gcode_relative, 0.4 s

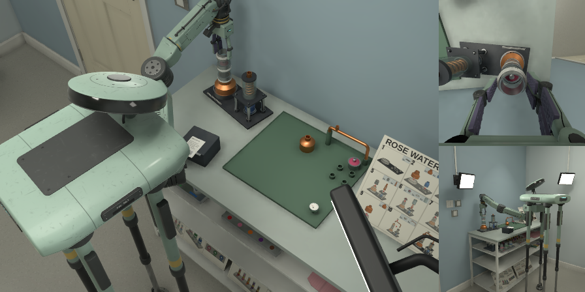R 756 310 228, 0 0 -100, -1 100 0, 56. Base. Camera -257 -909 1442, 41 53 -75, 74 -67 -7

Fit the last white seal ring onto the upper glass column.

G91 G1 X-0.4 Y0.2 Z-2.1 A0.0 B0.0 C0.0 S47.5
